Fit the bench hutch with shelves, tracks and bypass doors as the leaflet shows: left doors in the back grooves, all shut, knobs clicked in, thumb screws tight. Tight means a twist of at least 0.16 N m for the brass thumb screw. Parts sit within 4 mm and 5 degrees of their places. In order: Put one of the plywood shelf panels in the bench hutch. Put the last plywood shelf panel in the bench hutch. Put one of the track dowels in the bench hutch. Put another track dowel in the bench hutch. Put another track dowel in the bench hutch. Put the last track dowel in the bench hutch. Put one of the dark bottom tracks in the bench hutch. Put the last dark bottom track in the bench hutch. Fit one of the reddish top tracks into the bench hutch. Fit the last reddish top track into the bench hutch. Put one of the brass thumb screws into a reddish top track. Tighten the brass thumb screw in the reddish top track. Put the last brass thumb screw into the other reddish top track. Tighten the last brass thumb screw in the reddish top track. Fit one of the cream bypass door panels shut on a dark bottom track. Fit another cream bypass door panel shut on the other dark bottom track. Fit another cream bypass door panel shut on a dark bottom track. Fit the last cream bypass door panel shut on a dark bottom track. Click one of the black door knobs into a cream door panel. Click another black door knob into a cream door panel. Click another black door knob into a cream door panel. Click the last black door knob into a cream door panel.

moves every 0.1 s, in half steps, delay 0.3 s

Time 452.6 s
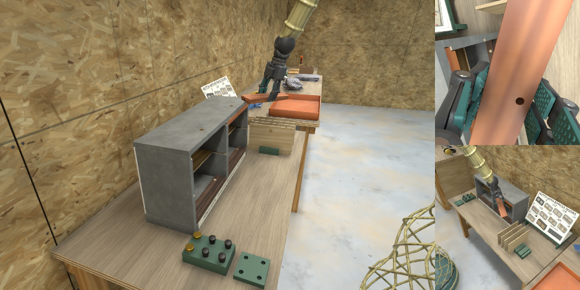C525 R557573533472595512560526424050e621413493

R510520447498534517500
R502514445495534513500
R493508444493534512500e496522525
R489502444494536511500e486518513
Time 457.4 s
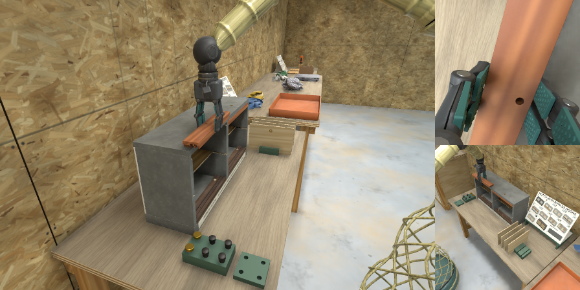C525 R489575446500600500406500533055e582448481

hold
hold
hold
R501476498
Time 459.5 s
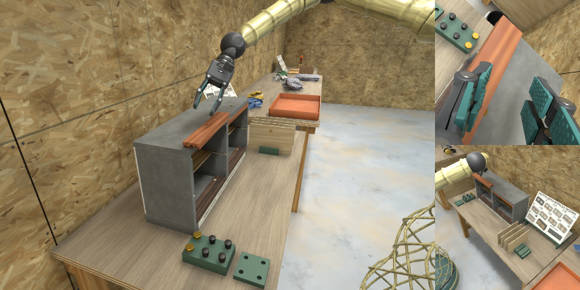C525 R486557443456571446412454511046e608471534

R505496498480492530500
R505496498482494526500e532608537
R508496497482494525500
R510498494483496523500
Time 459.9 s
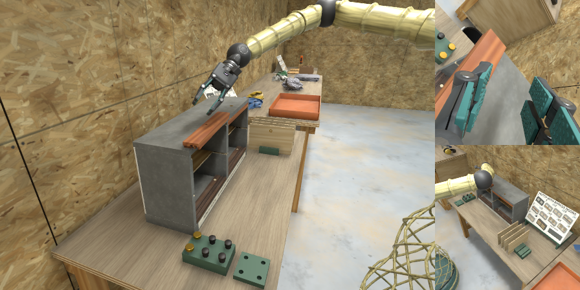C525 R487555442447552433423437512046e615494545

R512502495485500524500
R514502496485500524500
R515504497486502522500
R519504494487506520500
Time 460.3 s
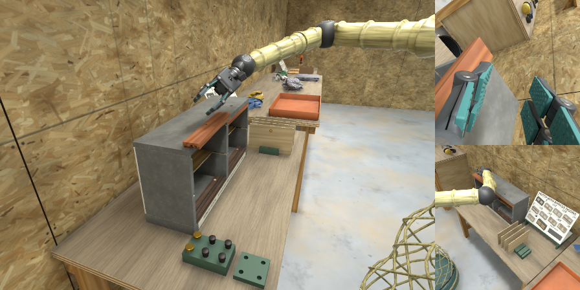C525 R488555442442534426434427517046e621514550

R519506494489506521500
R523508492491510520500
R526512493491514520500
R530512491493516521500
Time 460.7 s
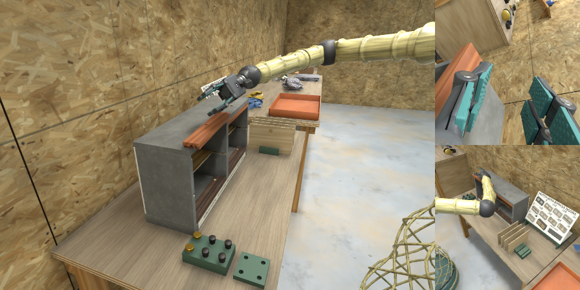C525 R492555441436518425447419526046e628533552

R532518490496522520500
R535520489499530522500e534558495
R538522488502532522500e521526500
R535522489504534518500e507510499
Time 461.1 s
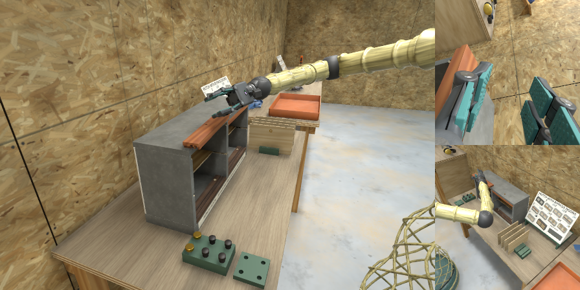C525 R497558440427505432463414534046e636548552

R530522491507536513500e494506494
R524526492511536510500
R521526495512536507500
R516524495513536505500
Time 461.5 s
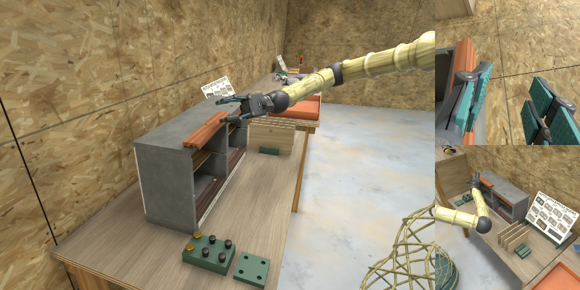C525 R505562438413495452484409538046e638552552

R511524497514536503500
R505524498515536501500
R501524498516536499500e461534463
R497524501517536498500e458536460
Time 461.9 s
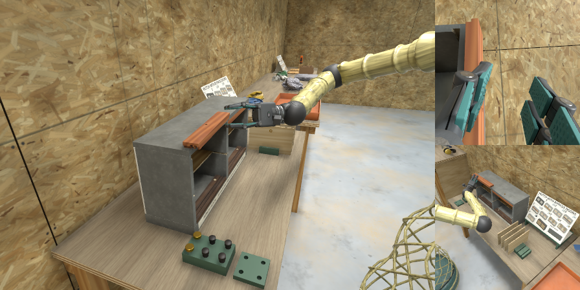C525 R509567438403494475498405531046e634555549

R493524501518536496500e459540458
R490522502517536493500e460544452
R486524504518534491500e458538451
R484524505518534491500e455530452
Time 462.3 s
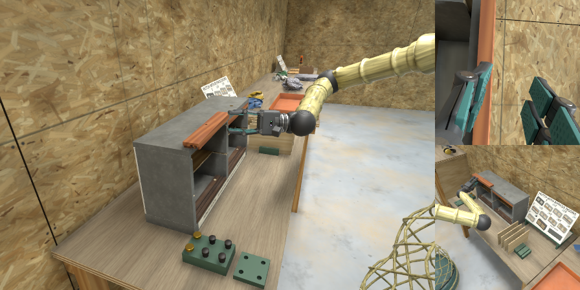C525 R509572438400495500505402519046e626562541

R485518503516530491500e456524454
R486514501514526491500
R490508502507516495500
R496504500
